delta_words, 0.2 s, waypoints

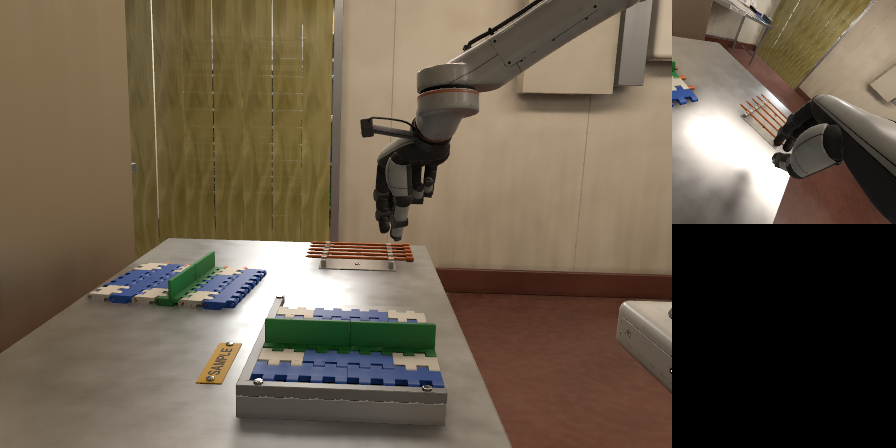R 107 210 1080, -2 98 18, -19 -18 96, 11, tips 21 50 176, 33 83 178, 9 83 178, -14 57 94, -30 56 85. Base. Camera 315, 0 19 98, 100 -2 0

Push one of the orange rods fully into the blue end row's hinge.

R left 21 down 20 away 51 tipaway 2 cw 7 tipleft 1 close 1t500500501i500500500m500500501r500500500l500500500 B500500500
